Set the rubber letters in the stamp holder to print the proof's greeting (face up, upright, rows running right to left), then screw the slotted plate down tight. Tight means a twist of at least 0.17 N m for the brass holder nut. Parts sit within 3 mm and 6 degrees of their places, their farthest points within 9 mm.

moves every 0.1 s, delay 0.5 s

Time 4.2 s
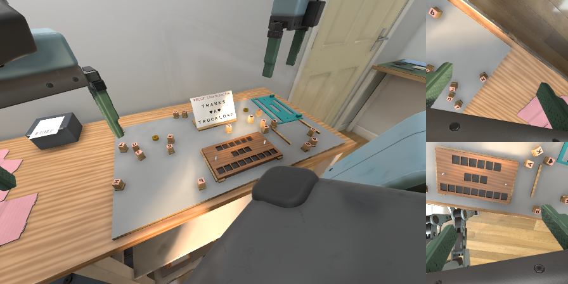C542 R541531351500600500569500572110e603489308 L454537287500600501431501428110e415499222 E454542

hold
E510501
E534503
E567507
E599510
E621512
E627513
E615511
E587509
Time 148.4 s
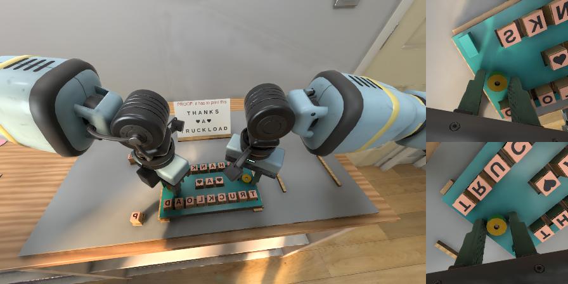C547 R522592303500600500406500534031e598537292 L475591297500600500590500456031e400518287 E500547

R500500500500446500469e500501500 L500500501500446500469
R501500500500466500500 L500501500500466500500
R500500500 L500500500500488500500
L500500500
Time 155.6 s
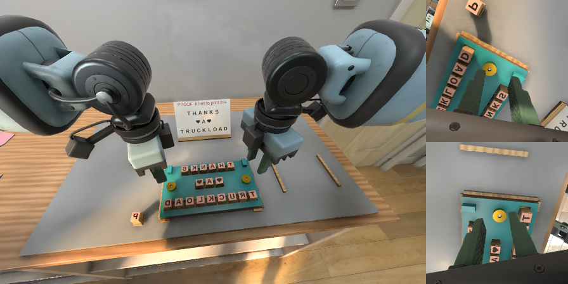C547 R528575306500600500542500409031e603525288 L469573300500600501460500592031e393520284 E500547

R519501508 L481500505500493501500
R508500504 L491500502500497500500
hold
hold
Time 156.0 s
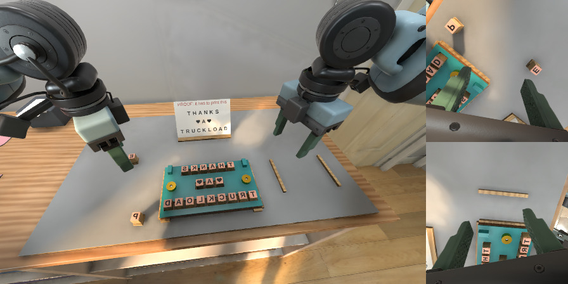C547 R547568315499600500542500409066e615525280 L449567305501600500437500578066e379520272 E500547

hold
hold
hold
hold
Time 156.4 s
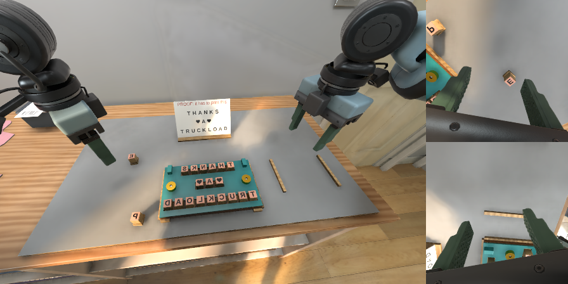C547 R556568319500600500542500409066e620526276 L439566307500600500428500570066e374522267 E500547

hold
L500500501
hold
hold
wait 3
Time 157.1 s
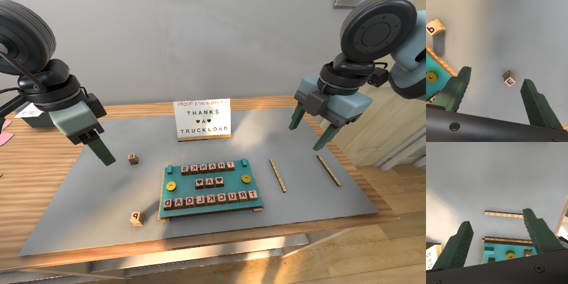C547 R556568319500600500542500409066e619526277 L439566307500600500428500570066e374522267 E500547

hold
hold
hold
hold
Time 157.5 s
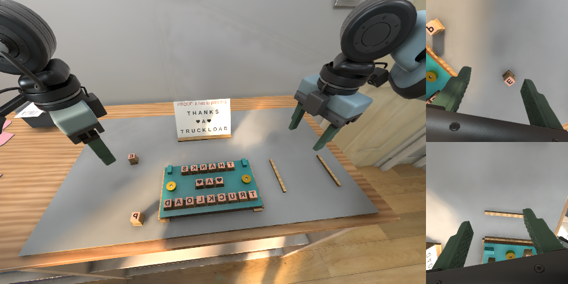C547 R556568319500600500542500409066e619526277 L439566307500600500428500570066e374522267 E500547

hold
hold
hold
hold
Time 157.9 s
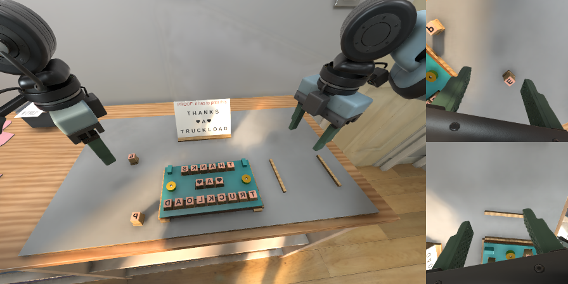C547 R556568319500600500542500409066e619526277 L439566307500600500428500570066e374522267 E500547

done
